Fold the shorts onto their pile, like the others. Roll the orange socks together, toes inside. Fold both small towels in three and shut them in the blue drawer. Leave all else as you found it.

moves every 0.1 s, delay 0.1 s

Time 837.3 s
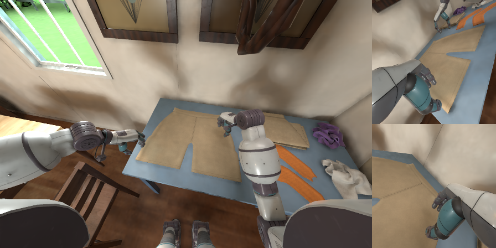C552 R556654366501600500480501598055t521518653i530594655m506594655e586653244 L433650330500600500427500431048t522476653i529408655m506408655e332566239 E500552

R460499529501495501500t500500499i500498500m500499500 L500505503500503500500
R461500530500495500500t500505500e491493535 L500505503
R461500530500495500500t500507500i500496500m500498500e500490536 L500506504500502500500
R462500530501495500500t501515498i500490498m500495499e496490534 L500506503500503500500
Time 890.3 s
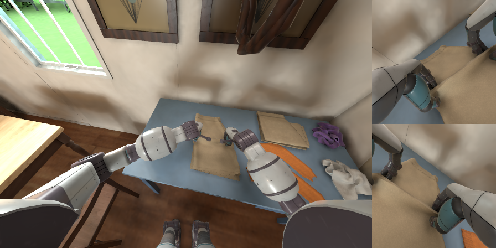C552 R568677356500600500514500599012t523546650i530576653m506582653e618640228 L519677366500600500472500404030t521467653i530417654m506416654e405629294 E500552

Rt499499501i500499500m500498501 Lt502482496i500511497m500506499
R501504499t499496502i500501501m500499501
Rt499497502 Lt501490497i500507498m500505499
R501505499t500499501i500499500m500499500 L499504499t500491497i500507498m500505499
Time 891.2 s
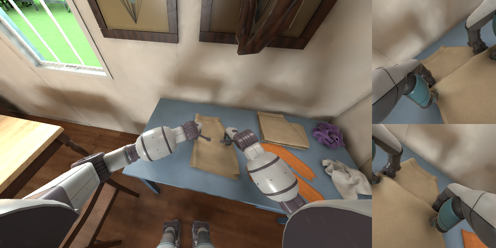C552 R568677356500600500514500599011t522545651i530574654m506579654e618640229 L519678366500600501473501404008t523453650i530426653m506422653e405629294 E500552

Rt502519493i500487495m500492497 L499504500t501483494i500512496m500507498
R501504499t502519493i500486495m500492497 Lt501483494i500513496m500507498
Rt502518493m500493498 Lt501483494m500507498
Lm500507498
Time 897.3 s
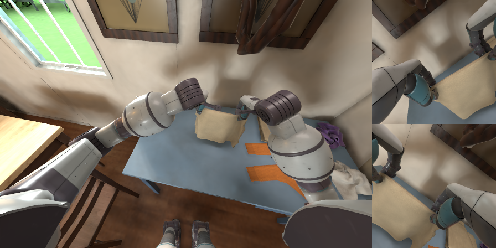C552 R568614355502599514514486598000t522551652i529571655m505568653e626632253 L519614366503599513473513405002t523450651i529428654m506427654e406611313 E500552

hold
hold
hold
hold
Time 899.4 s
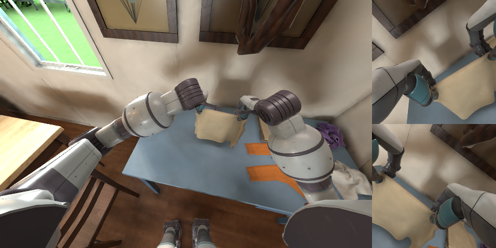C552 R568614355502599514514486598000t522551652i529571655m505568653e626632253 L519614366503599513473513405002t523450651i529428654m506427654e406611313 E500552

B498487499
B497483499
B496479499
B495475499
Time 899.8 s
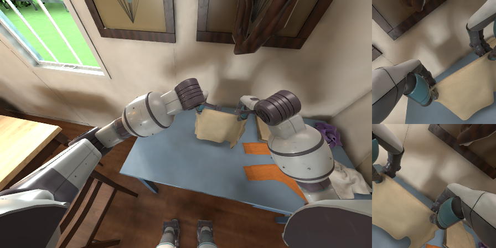C552 R568614355502599514514486598000t522551652i529571655m505568653e626632253 L519614366503599513473513405002t523450651i529428654m506427654e406611313 E500552

B494472498
B493469498
B493466498
B493464498
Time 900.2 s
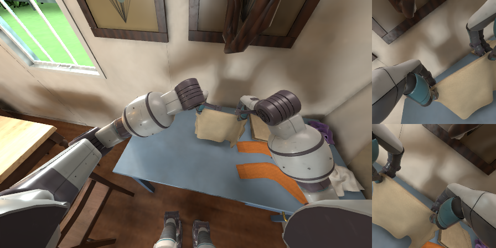C552 R568614355502599514514486598000t522551652i529571655m505568653e626632253 L519614366503599513473513405002t523450651i529428654m506427654e406611313 E500552

B493462498
B492460498
B492459498
B491458498
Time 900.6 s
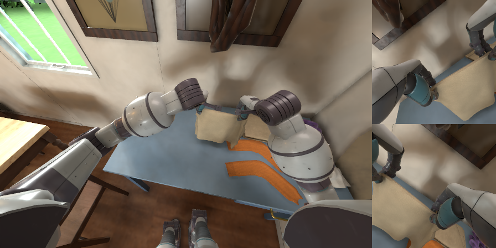C552 R568614355502599514514486598000t522551652i529571655m505568653e626632252 L519614366503599513473513405002t523450651i529428654m506427654e406611313 E500552

B491458498
B491458498
B492460497
B492461497
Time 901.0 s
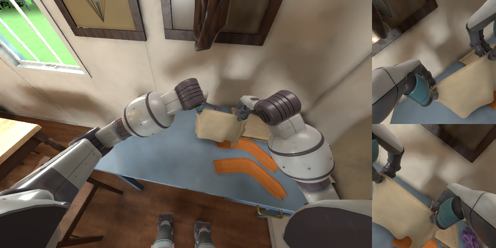C552 R568614355502599514514486598000t522551652i529571655m505568653e626632253 L519614366503599513473513405002t523450651i529428654m506427654e406611314 E500552

B493462498
B493464499
B493466498
B494469498
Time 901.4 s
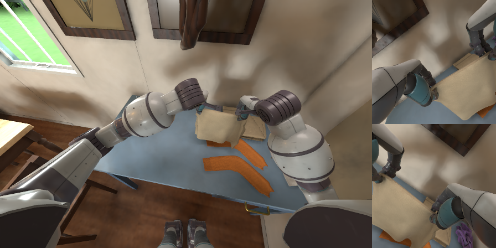C552 R568614355502599514514486598000t522551652i529571655m505568653e626632253 L519614366503599513473513405002t523450651i529428654m506427654e406611313 E500552

B495472498
B495476499
B496479499
B497483499
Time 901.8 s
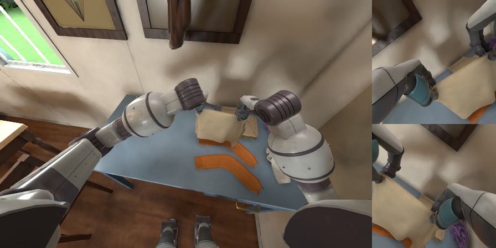C552 R568614355502599514514486598000t522551652i529571655m505568653e625632253 L519614366503599513473513405002t523450651i529428654m506427654e406611313 E500552

B497488499
B498492500
hold
hold
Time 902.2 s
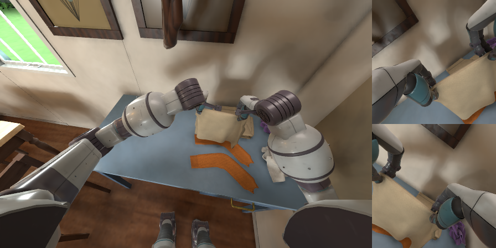C552 R568614355502599514514486598000t522551652i529571655m505568653e625632253 L519614366503599513473513405002t523450651i529428654m506427654e406611313 E500552

hold
hold
hold
hold
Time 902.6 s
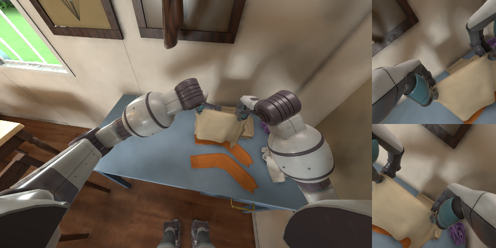C552 R568614355502599514514486598000t522551652i529571655m505568653e626632252 L519614366503599513473513405002t523450651i529428654m506427654e406611313 E500552

hold
hold
hold
hold
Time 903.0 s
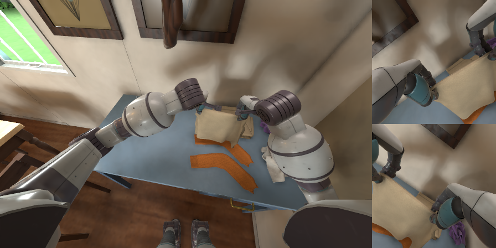C552 R568614355502599514514486598000t522551652i529571655m505568653e626632253 L519614366503599513473513405002t523450651i529428654m506427654e406611313 E500552

hold
hold
hold
hold
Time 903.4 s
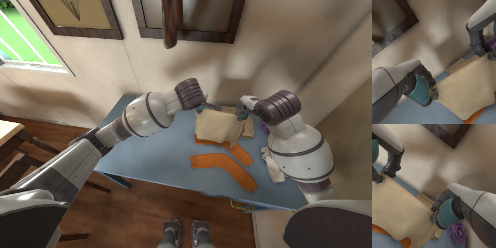C552 R568614355502599514514486598000t522551652i529571655m505568653e626632253 L519614366503599513473513405002t523450651i529428654m506427654e406611313 E500552

hold
hold
hold
hold
hold
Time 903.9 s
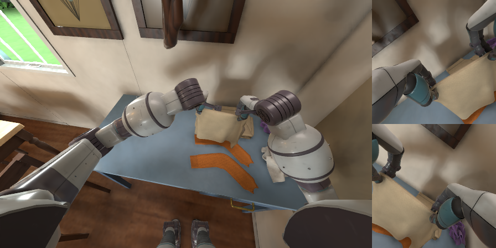C552 R568614355502599514514486598000t522551652i529571655m505568653e626632253 L519614366503599513473513405002t523450651i529428654m506427654e406611313 E500552

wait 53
R503499503 L503499502
R507499506 L506498505
R511498510 L511498510501500500500
R514498513501500500500 L514497512
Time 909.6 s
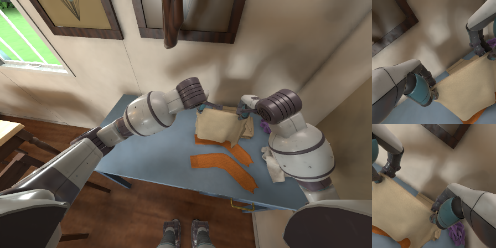C552 R570613356502599514513486598000t522551652i529571655m505568653e626631253 L520613367503599513473513405002t523450651i529428654m506427654e408611314 E500552

R517497516 L517497515
R518496517502499500500 L518496516501499499500
R519496518 L519497517502499499500
R519497519 L518497517
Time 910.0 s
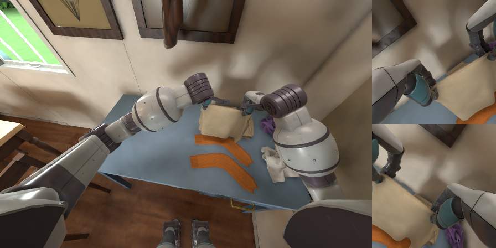C552 R576612363502599515513485598000t522551652i529571655m505568653e628629254 L527612373504599514474514405002t523450651i529428654m506427654e414610318 E500552

R519497519501500500500 L518497517
R518497519 L517497518502500500500
R517498519502500500500 L517497518502499499500e515493509
R517498519 L517497518
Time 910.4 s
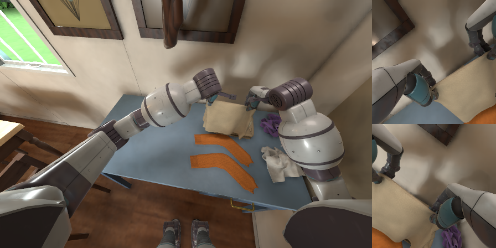C552 R583611370502599516513484598000t522551652i529571655m505568653e631627256 L533612379503599515474515405002t523450651i529428654m506427654e421609321 E500552

R518497519502499500500 L517497518
R518497520 L517498519502500500500
R517498520 L517498519
R516499520502500500500 L516499519502500499500
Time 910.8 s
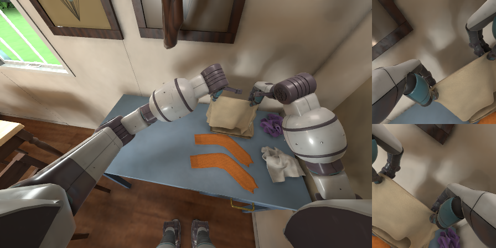C552 R590611378502598517512483598000t522551652i529571655m505568653e632625258 L540611387504599516474517405002t523450651i529428654m506427654e428606325 E500552

R516499520 L515499519
R516499520 L515498519502499499500
R516498520 L516497519
R515499520502499500500 L516499520
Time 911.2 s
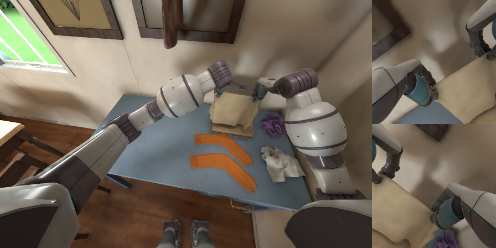C552 R596610386502598519512481598000t522551652i529571655m505568653e633623261 L547610395504598518475518405002t523450651i529428654m506427654e435604327 E500552

R515500520 L515500520502500499500e514492506
R515499520 L514500520e513492506
R515498521502500500500i500480492 L514499520502500499500e514492506
R514500521 L514499520502500499500
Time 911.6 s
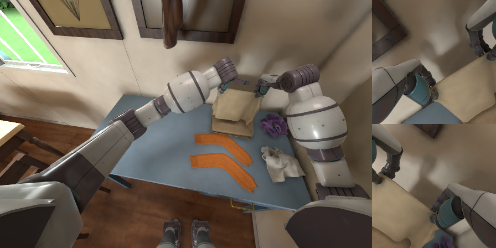C552 R603610395502598520511480597000t522551652i529571655m505568653e633621265 L554610404505598520476520405002t523450651i529428654m506427654e441601330 E500552

R514501521502500500500 L514500520
R514499521 L514499521502500499500
R514500521502500499500 L513500522502500500500
R514500522503500499500 L513500522503500500500
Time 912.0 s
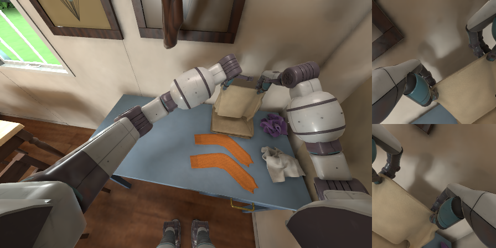C552 R609610404502598521510478597000t522551652i530571655m506568653e633619270 L559610413505598521476522405002t523450651i529428654m506427654e448598332 E500552

R513501522 L513500522
R513500522502500500500 L513500522502500499500
R513500522502500500500 L513500522502500499500
R513501522 L512501522502500499500e513489505
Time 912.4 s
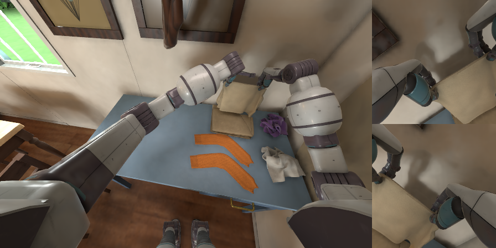C552 R614610413502597524510476597000t522551652i530571655m506568653e632617275 L565610422505597523476524406002t523450651i529428654m506427654e455595333 E500552

R513501522502501500500 L512502522502500499500e510482508
R512500522 L511501523502500499500e508476510
R511500521502500499500 L511500522502500499500e507474511
R509501519502500499500 L509500519502500499500e506475510
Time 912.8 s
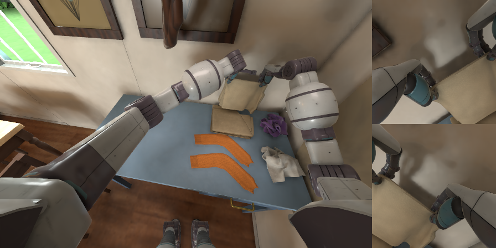C552 R619611422502597525511475596000t522551652i530571655m506568653e630615280 L570611431506597525476526406002t523450651i529428654m506427654e460588336 E500552

R508502515 L507501515e505480508
R505499511502500500500 L505499511e504485505
R503499505 L502499506e502492502
Le499498501
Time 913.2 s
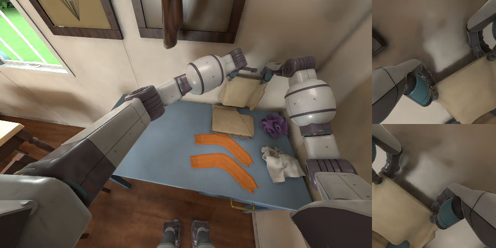C552 R622611428503596527510473596000t522551652i530571655m506568653e629613284 L573611437506596526476527407002t523450651i529428654m506427654e463579339 E500552

hold
hold
hold
hold
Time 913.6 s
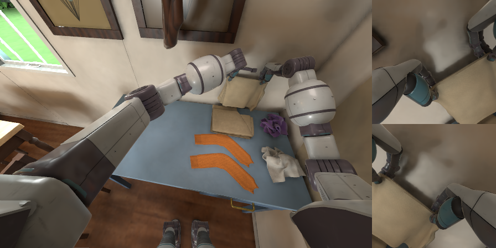C552 R622611428503596527510473596000t522551652i530571655m506568653e629614284 L573611437507596526476527407002t523450651i529428654m506427654e463579340 E500552

hold
R500499500 L499499500
hold
hold
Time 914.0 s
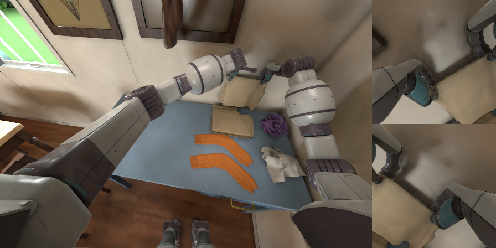C552 R622611428503596527511472596000t522551652i530571655m506568653e628614284 L573611437507596526476527407002t523450651i529428654m506427654e463579339 E500552

L500500500
hold
hold
hold
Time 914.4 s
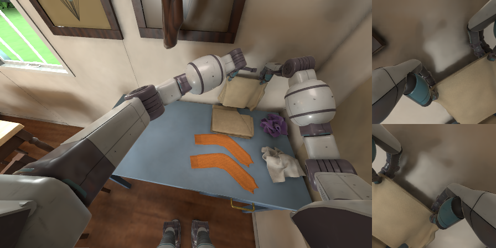C552 R622611428503596527511473596000t522551652i530571655m506568653e628613285 L573611437507596526476527407002t523450651i529428654m506427654e463579339 E500552

hold
hold
hold
hold
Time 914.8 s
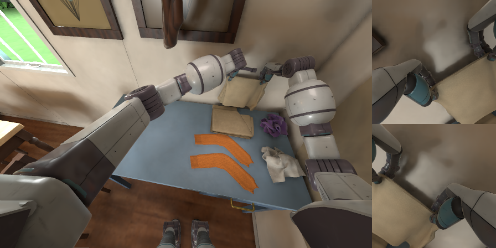C552 R622611428503596527511473596000t522551652i530571655m506568653e629613285 L573611437507596526476527407002t523450651i529428654m506427654e463579339 E500552

hold
hold
hold
hold
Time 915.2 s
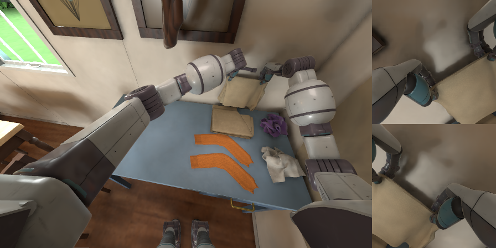C552 R622611428503596527511473596000t522551652i530571655m506568653e628613285 L573611437507596526476527407002t523450651i529428654m506427654e463579339 E500552

hold
R500502502 L500502502e499497501
R500505503 L499505504501500500500e499494502
R499508505 L499508505e499493502
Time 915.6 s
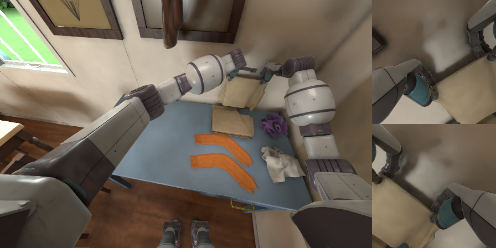C552 R622612429503596527510473596000t522551652i530571655m506568653e628613285 L573612438507596526476527407002t523450651i529428654m506427654e463578340 E500552

R499510505 L499510506e500494502
R499512504 L500512505e500495502
R500514503 L499513504e500496502
R500512503 L499514504m501508497e500495501
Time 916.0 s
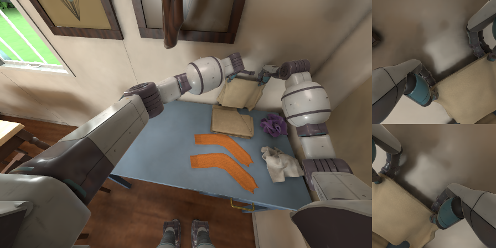C552 R622616431503596527511473596000t522551652i530571655m506568653e627614286 L573616439507596528476529407001t523450651i529428654m506428654e463576341 E500552

R499512502 L499513504e499496501
R497512498501500500500 L496514500500500500500e495501500
R494512494 L493513496t502478491i500518493
R493506492502500499500 L492509493500500499500
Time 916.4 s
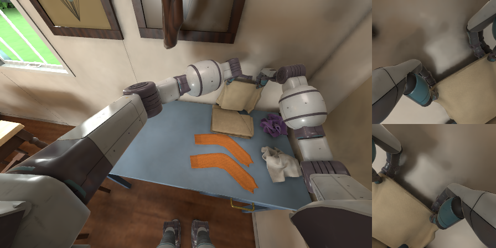C552 R621621430503596528511472595000t522551652i530571655m506568653e626616284 L572621439507595529477530407001t523450651i529429654m506428655e462575341 E500552

R492504489502500499500 L492504489501500499500
R492505487502500500500 L492505487t501477491
R492504487502500500500 L492503487502500500500
R493503488502500500500 L493503487
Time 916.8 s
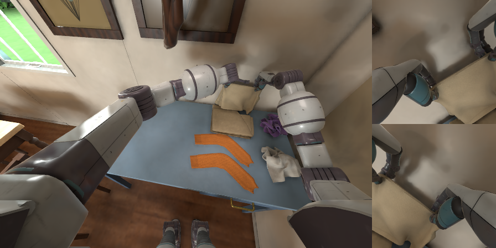C552 R618623426503595530510469595000t522551652i530571655m506568653e626620279 L569623435507595530477531408001t524450652i531429654m506428655e456579340 E500552

R493505487 L493505487501500500500m500509496
R494505487501500500500 L494505488501500500500
R494504487502500500500 L494503488502500499500e487504499
R495505487502500500500 L494505487502500499500
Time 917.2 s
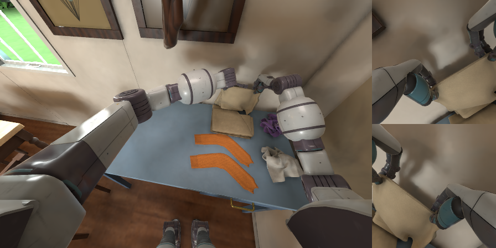C552 R616625422504595532510468594000t522551652i530571655m506568653e626623273 L567625431508594532477533409001t524450652i531429654m506428655e451582339 E500552

R495506487502500500500 L494507487
R495507488 L495508487501500500500i498519493
R495508488502500500500 L495508489502500500500
R496508489 L496507488
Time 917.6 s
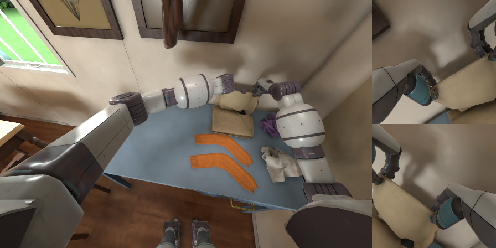C552 R613627416504594535510465593000t522551652i530571655m506568653e626626267 L564628425509593535477536409001t523450652i530429655m506429654e446585338 E500552

R496508488502500499500 L496508488502500500500t502476490m501509496
R496507488 L496508488
R496509488502500500500 L496509489502500499500
R497508489502500500500 L497507489
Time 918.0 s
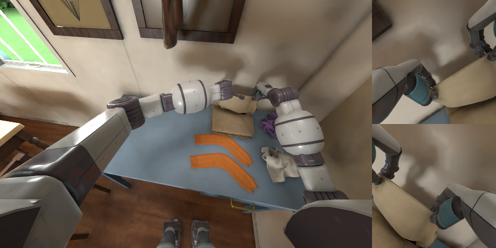C552 R612631412504593537510462592000t522551652i530571655m506568653e626629261 L562631421509592537477538410001t523450652i529429655m506429655e443589336 E500552

R497510489502500500500 L497509489502500500500e493506497
R497509489 L498510488502500500500
R498509489502500500500 L497510489
R498509490 L497509490501500499500
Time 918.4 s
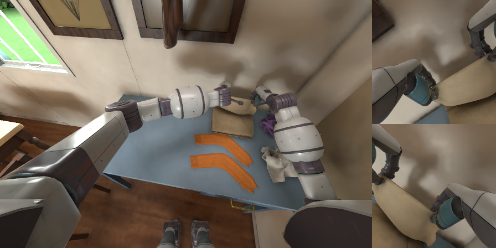C552 R610634407504592540510460591000t522551652i530571655m506568653e625632255 L561635416510591540478541412001t523450652i529429655m506429655e440592335 E500552

R498508491502500500500 L497507492
R498506493 L498507493501500500500
R499505495 L500505495
R500503497 L500502497501500500500
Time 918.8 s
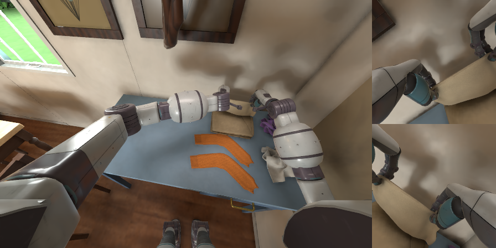C552 R610637404504591542510458590000t522551652i530571655m506568653e624634250 L561638413510591541478542412001t523450652i529429655m506429655e438595333 E500552

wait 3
L500500500
R500500500
R500501499 L500501499
R499503497501500500500 L499502497
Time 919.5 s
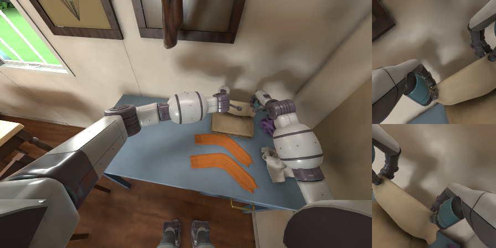C552 R610638404504591542510458590000t522551652i530571655m506568653e624634249 L561638413510590541478543412001t523450652i529429655m506429655e438596332 E500552

R498505493 L498505494501500500500
R498508490502500499500 L498508490502500500500
R498509488502500499500 L498510488502500499500e495507495
R498512487502500500500 L498512487502500499500
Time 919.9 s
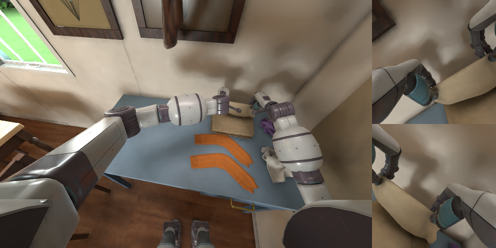C552 R609640401505590543510457590000t522551652i530571655m506568653e623635246 L560640411510590543478544413001t523450652i529429655m506429655e437597331 E500552

R497511487502500500500 L497511487
R497514487502499500500 L497513486502500500500
R497513487503499499500 L497512487503500500500
R498512486503500500500 L497512486
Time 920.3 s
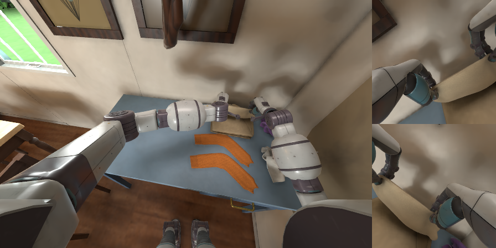C552 R608645397505589546510454588000t522551652i530571655m506568653e621638239 L559645406511589545478546414001t523450652i529429655m506429655e435601329 E500552

R497512486502500500500 L497512486502500499500
R497512486502500500500 L497513486502500499500e495508494
R497513487502500499500 L498513486502500499500
R497514486502500500500 L498511487502500500500
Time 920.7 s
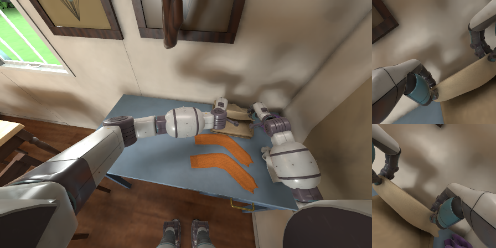C552 R608649392505587548509451587000t522551652i530571655m506568653e618640231 L558649401512587547479549415001t523450652i529429655m506429655e433606326 E500552

R498512487503500500500 L497513487502500500500
R498513486503500500500 L497513487503500499500
R498512487503500499500 L497513486503500499500
R497512487503500499500 L498512486503500499500
